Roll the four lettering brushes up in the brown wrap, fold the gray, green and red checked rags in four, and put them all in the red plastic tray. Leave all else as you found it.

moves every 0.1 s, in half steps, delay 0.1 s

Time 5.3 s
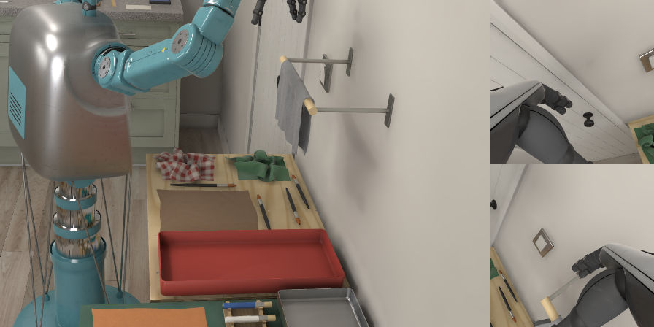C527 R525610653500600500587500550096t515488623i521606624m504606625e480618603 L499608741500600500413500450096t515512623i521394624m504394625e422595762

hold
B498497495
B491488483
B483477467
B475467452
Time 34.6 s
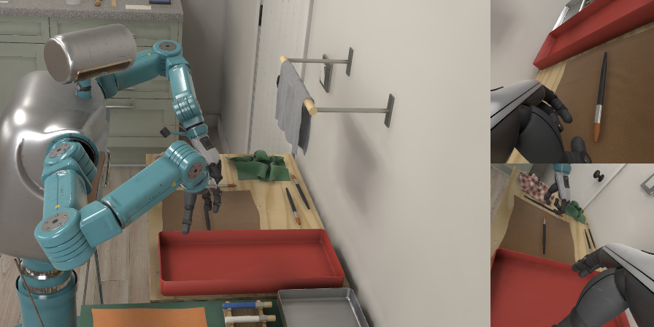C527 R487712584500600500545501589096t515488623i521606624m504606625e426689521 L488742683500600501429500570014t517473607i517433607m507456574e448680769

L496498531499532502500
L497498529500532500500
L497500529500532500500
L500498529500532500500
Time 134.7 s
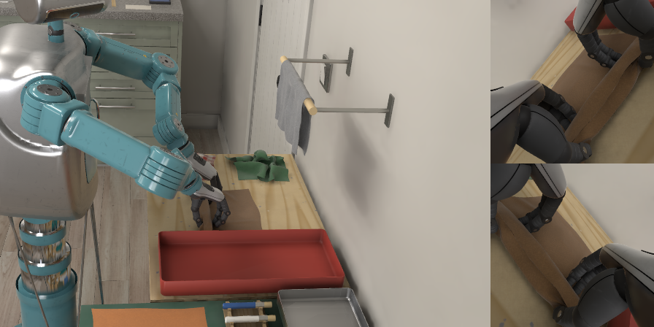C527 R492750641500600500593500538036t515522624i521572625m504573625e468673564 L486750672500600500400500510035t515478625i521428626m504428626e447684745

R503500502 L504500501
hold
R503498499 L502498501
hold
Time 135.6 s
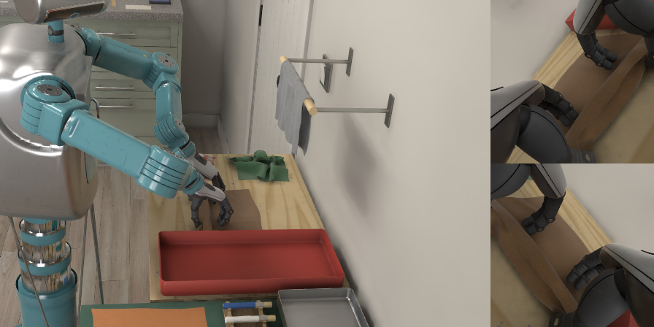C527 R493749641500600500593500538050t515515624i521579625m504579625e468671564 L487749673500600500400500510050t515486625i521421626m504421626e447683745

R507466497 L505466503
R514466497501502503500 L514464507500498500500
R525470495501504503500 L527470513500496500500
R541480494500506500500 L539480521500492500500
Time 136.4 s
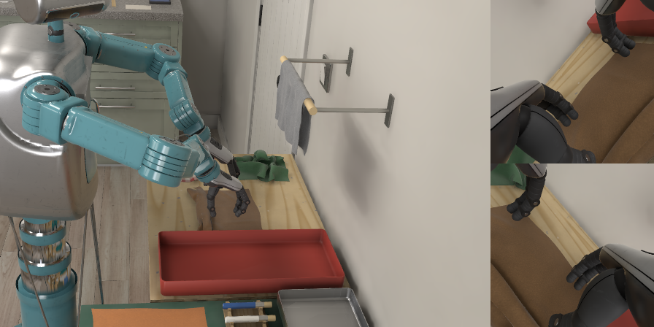C527 R506740639499600500595501531050t515515624i521579625m504579625e469664564 L499740679500600500400500502050t515486625i521421626m504421626e449676747

R553504492500508500500 L549504523500492500500
R547508495500506500500 L544508520500492500500
R539508495499506497500 L538508516500494500500
R528506497499504497500 L528508509499496497500
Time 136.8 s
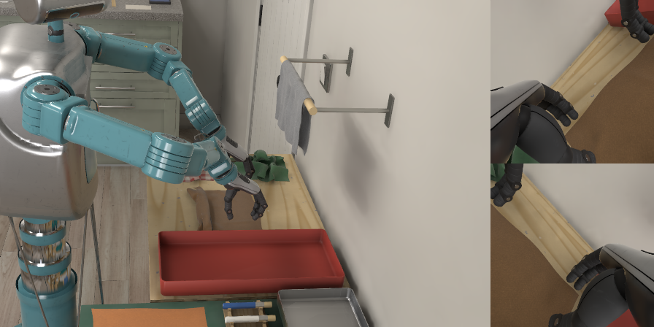C527 R517741637499600500597501525050t515515624i521579625m504579625e470665567 L510741684499600500400499496050t515486625i521421626m504421626e449676745

R520504499500504500500 L519506508501496498500
R510502499
L503500502
R500500500
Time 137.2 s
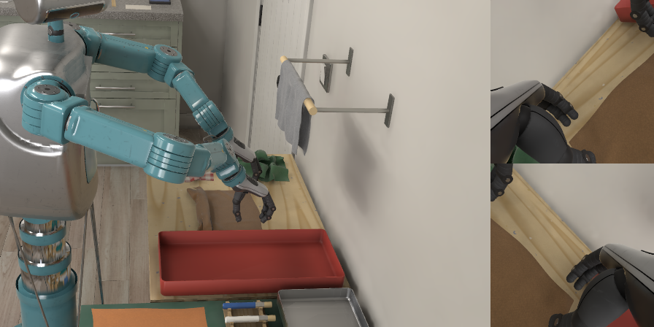C527 R520742637499600500597501523050t515515624i521579625m504579625e471666568 L513742685499600500400499494050t515486625i521421626m504421626e450677744

hold
Rt500503500i500498500m500498500 Lt500495500i500503500m500503500
R502502501t500505500i500492500m500492500 L501504498t500493500i500505500m500505500
R503506502t500505500i500490500m500495500 L503506499i500505500m500506500
R507510504501502498500t500504500i500496500m500495500 L506510499498498499500t500495500i500506500m500506500
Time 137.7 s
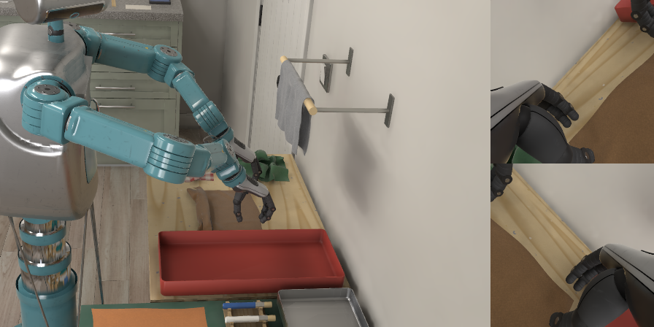C527 R521742637499600500597501523040t515518624i521573625m504573625e471666569 L513742685500600500400500494040t515480625i521425626m504425626e450677744

R509512504t500504500i500496500m500496500 L508512498498496499500t500496500i500506500m500505500
R509516504500504500500 L510514499t500497499i500503499m500501499
R509518504t500503500 L510516499500498500500t501492498i500505499m500503499
R508518506t499500500i499500500m501500500 L507518500500498500500t500499500i500502500m500501500
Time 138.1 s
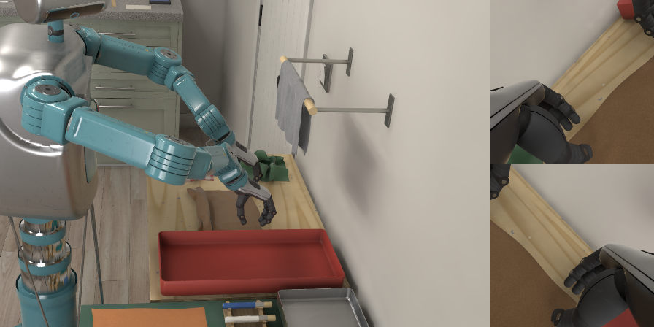C527 R523746638500600500598500521033t516522624i521569625m504570625e471669571 L516745685500600499400500492030t515475624i521430625m504429625e450679742

R507516504498502499500t500504500i500497500m500499500e502502511 L506518499501498498500t500497500i500504500m500503500
R502518501t500499500i500501500m500501500 L503518499t500496500i500504500
R503516499t500503500i500498500m500499500 L503516499t500502500i500499500m500500501
R500514500t500501500i500501500 L500512500m500499500
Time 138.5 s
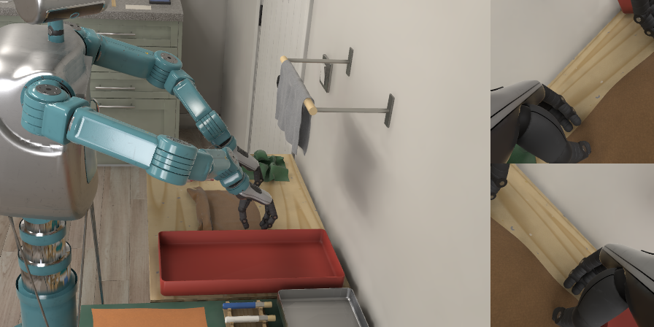C527 R524749639500600499598500520031t515523624i521569625m504570625e472670573 L516749685501600500400501491024t516472624i521434625m504432625e450681740

R500508500t500503500i500498500 L500508500
R500504500t500500501i500501500 L500506500e502496497
hold
Rt500499500
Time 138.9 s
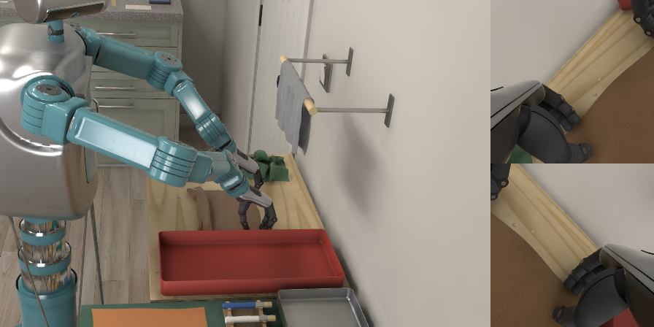C527 R524750639500600500598500520030t515524625i521569625m504569625e471671574 L516750685501600500400501491030t515476624i521431625m504431625e450681740

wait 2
R500502500 L500502500
R500504500 L500504500
R500506500 L500506500
R500506500 L500506500
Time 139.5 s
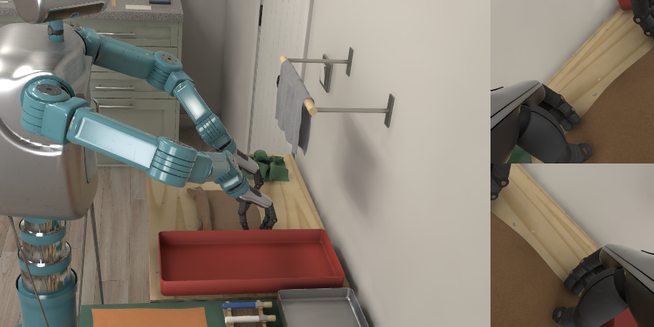C527 R524751639500600500598500520030t515524624i521569625m504569625e471671574 L516751685501600500400501491030t515476624i521431625m504431625e450681740

R500508500
L500508500i500499500
Rt500501500m500501500
L500506500t500499501
hold
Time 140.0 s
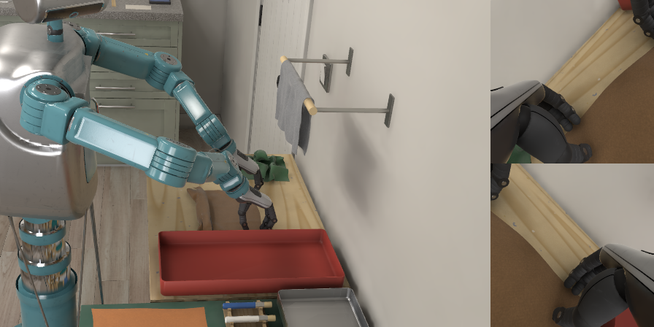C527 R524751639500600500598500520030t515524624i521569625m504569625e471671574 L516751685501600500400501491030t515476625i521431625m504431625e450681740

Rm500501501 Lt500495500i500502500m500501500
Lt501492498i500505499m500503499
Ri500501501 Lt501494499i500504500m500502500
Lt500497499
Lt500501500i500499500
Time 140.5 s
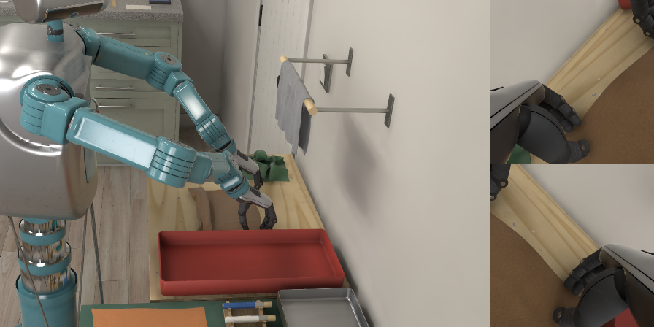C527 R524751639500600500598500520030t515524624i521569626m504569625e471671574 L517751685501600500400501491021t516470624i521435625m504433625e450681740

R498506499t500503500i500497500m500498500 Lt500499500i500501500m500501500
Rt500505500i500494500m500495500 L497506501t500493499i500504499m500503500
R497508498 Lt501486497i500509498m500505499
Rt500504500i500494500m500495500 L496506499t501484495i500510497m500506498
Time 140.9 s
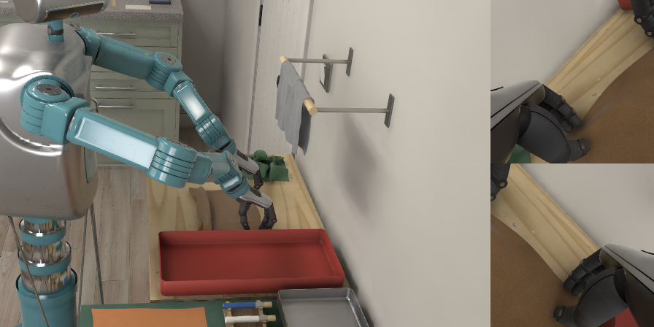C527 R524751639501600500598499520023t515528624i521565626m504565625e471671574 L516751685501600500400501491013t516465623i521438624m504436624e450682740

R494508498t500504500i500494500m500495500 L496506499t501487496i499509498m500506499
R494508498t500504500i500494500m500495500 L497506501
R495508497t500504500i500493500m500495500 L496504502i500505499m500503500
R495508497t500504500i500493499m500495500 L496506502t501493498i500506499m500503500
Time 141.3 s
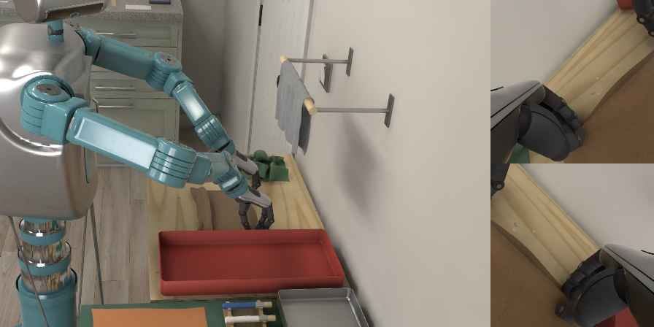C527 R523751639501600500598499520013t515532624i521558626m504560625e471671573 L516751685501600500400501491000t516457621i520444623m504442623e450682740

R494508498t500504500i500493499m500495500 L496506502i500507498
R494508498t500504500i500493499m500495500 L494506501t501492497m500503500
R495508497t500505500m500495500 L494508501t501491497i499508498m500503500
R495508497t500505500i500495499m500495500 L496508499
